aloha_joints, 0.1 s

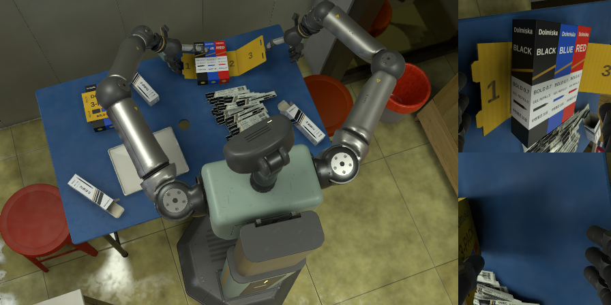R joints 103 47 -115 79 -58 31 -134, 627 -262 68, 6 43 -90, -12 -89 -43, 102, tips 0 -61 145, 23 58 147, 0 59 147, -23 58 147. L joints 105 21 -144 66 5 54 -100, 670 71 66, -8 -69 -72, -9 -72 69, 126, tips 0 76 145, 23 -74 147, 0 -74 146, -23 -74 147. Torso joints 595. Base. Camera -277 237 1734, 31 -12 -94, -23 -97 5
[1.829, 0.368, -2.518, 1.146, 0.081, 0.936, -1.739, 1.00, 0.000, 0.076, 0.145, 0.023, -0.074, 0.147, 0.000, -0.074, 0.146, -0.023, -0.074, 0.147, 1.806, 0.815, -2.001, 1.382, -1.018, 0.534, -2.335, 0.80, 0.000, -0.061, 0.145, 0.023, 0.058, 0.147, 0.000, 0.059, 0.147, -0.023, 0.058, 0.147, 0.595, 0.000, 0.000, 0.000]

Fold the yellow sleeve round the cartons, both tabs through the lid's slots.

[1.817, 0.375, -2.504, 1.141, 0.089, 0.942, -1.738, 1.00, 0.000, 0.076, 0.145, 0.023, -0.074, 0.146, 0.000, -0.075, 0.147, -0.023, -0.074, 0.147, 1.806, 0.814, -2.001, 1.381, -1.019, 0.534, -2.334, 0.81, 0.000, -0.061, 0.145, 0.023, 0.058, 0.147, 0.000, 0.059, 0.147, -0.023, 0.058, 0.147, 0.595, 0.000, 0.000, 0.000]
